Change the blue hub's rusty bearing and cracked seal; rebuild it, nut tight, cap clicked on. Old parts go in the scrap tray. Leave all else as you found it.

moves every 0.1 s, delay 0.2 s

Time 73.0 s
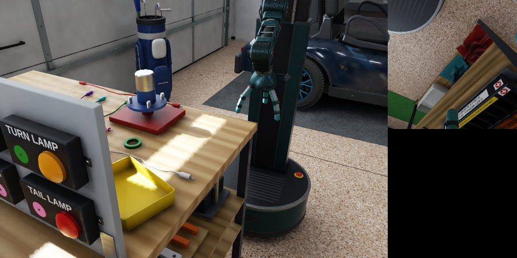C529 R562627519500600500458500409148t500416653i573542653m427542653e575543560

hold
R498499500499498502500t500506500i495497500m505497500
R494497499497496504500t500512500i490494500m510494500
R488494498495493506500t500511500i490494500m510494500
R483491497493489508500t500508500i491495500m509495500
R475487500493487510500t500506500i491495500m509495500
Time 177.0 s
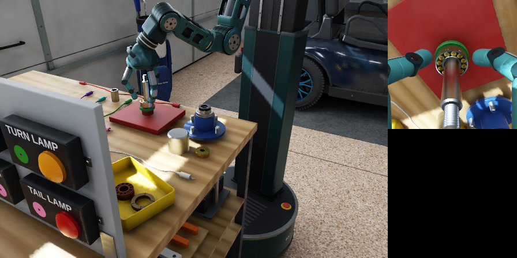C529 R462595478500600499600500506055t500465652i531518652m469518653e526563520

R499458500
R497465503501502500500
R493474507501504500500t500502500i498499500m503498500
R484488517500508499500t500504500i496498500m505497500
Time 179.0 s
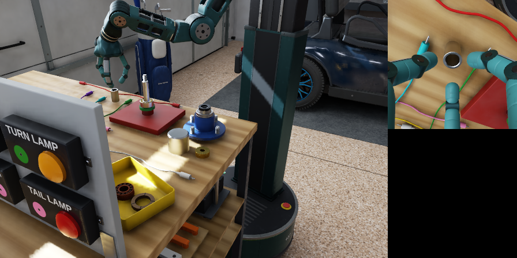C529 R427597515500600500586500449041t500471653i525514653m475514652e504555525

R500507499
R500514499
R501518500
R500518500
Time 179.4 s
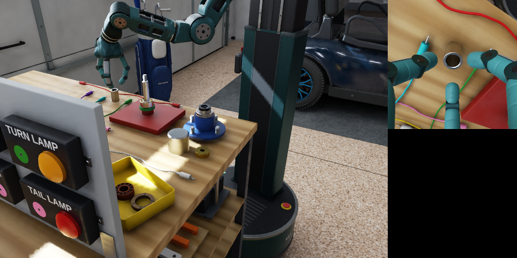C529 R427599515500600500586500449041t500471653i525514653m475514652e504555525

R500515500
R500511500t500503500i497498500m502499500
R501506500t500509500i492495500m507496500
R500503500t500506500i495497499m505497500
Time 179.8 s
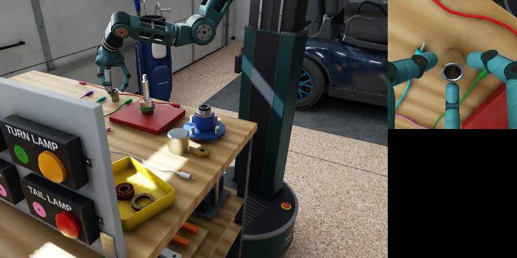C529 R427606515500600500586500449041t500471653i525514653m475514652e505556526

Rt500506498i492495497m507496498
Rt500502500i498499500m501499500
Rt500504501m503498501
Rt500505498i493496497m507496497
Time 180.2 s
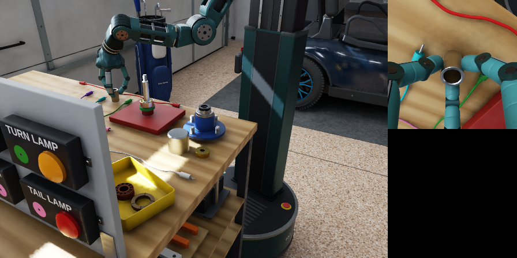C529 R427607515500600500586500449025t500479652i517510652m482511652e505556526

Rt500512494i483490491m516491491
R501499500t500514492i480488488m519489488
R501497500t500511494i485491491m515492492
R500492500
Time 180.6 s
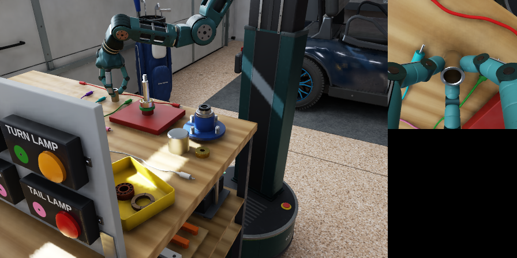C529 R427607515500600500586500449021t500481652i516509652m483510651e505556526

R501486499
R504475495500498500500m514492492
R509466490500494499500i484491491m515491492
R516461483500490499500t500513494i482490489m518490490
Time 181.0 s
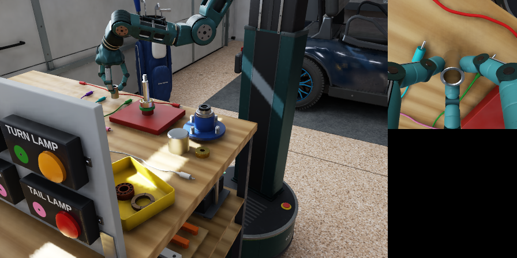C529 R427603515500600500586500449021t500481651i516509651m483510651e505556526

R522460477500487500500t500515492i480488487m520489488
R526462473500485500500t500516492i479488486m521488487
R528464471500483499500
R529468469500482499500i479488487
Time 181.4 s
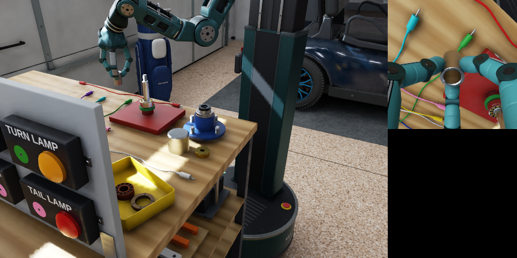C529 R433589508500600500592500461021t500481651i516509651m483510651e507556523

R530470468500482500500
R531473467500482499500
R530476467500481499500
R529480468500481499500
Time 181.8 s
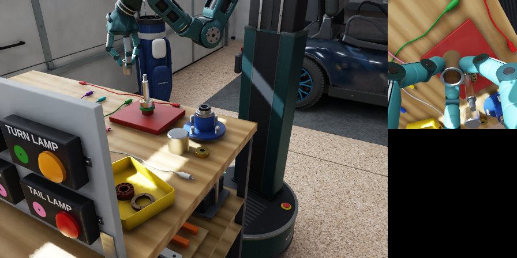C529 R446575495499600500599501485021t500482651i516509651m483510651e510557518

R528485471500483500500
R521493477500487500500
R514501485500492499500
R507503493499496499500
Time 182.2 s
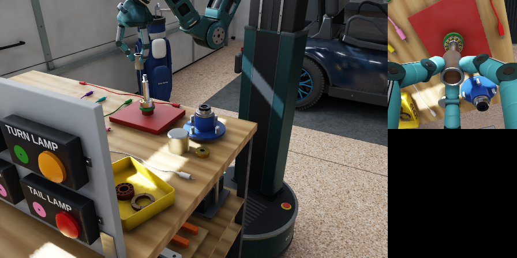C529 R458566482499600501599501512021t500482651i516509651m483510651e512556512

hold
hold
hold
R499508500
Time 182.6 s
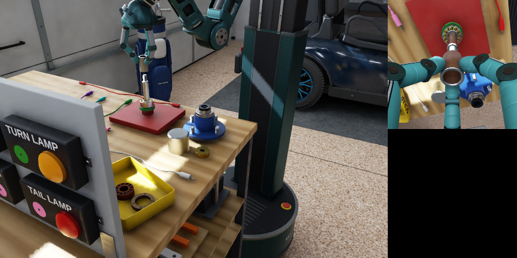C529 R462566478500600500598500520021t500482651i516509651m483510651e514556511

R499517501
R500520501
R500519501
R500520500
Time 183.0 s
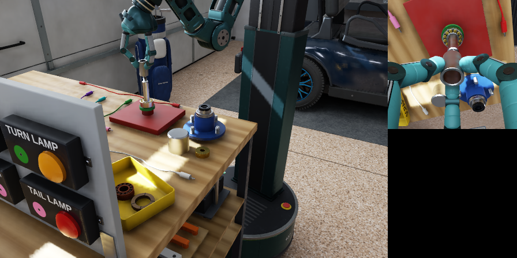C529 R462571478500600500598500520021t500482651i516509651m483510651e516557513

R501523500
R501525500
R500526500
R500522500
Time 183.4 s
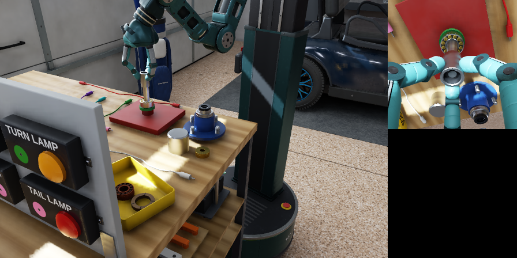C529 R462579478500600500598500520021t500481651i516509651m483510651e520560516

R500517500
R500512500
R500510500
R500505500
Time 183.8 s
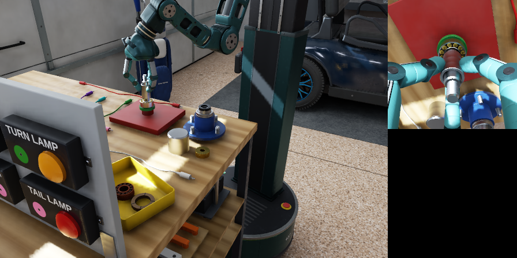C529 R462589478500600500598500520021t500482651i516509651m483510651e524562519

R500502500
hold
hold
Rt500512495i484491491m517491491
R500499500t500504498i494497497m506497497
